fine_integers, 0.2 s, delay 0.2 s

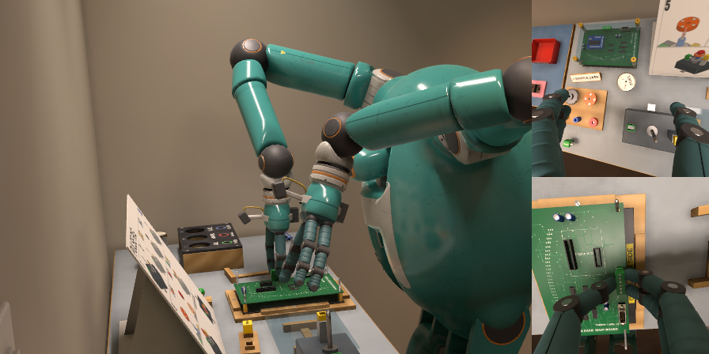R 327 -101 60, 4 -1 -100, -1 -100 1, 7, tips 0 -12 145, 12 12 146, -12 12 146. L 381 422 201, 43 23 -87, 6 -97 -23, 126, tips 0 75 145, 12 -74 147, -12 -74 147. Base. Camera 605 1688 600, -14 -97 -18, -99 16 -7
32742,-10124,5972,31323,-217,695,711,0,-1216,14507,1152,1193,14625,-1152,1218,14616,38150,42170,20132,-28302,-78,-6472,12610,0,7513,14545,1151,-7408,14653,-1151,-7408,14653,0,0,0

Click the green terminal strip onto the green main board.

32816,-10133,5766,31322,-228,692,0,0,-138,14006,1152,366,14308,-1151,392,14282,38195,42180,20147,-28301,-80,-6465,12610,0,7516,14544,1152,-7410,14652,-1151,-7410,14652,12,3,1
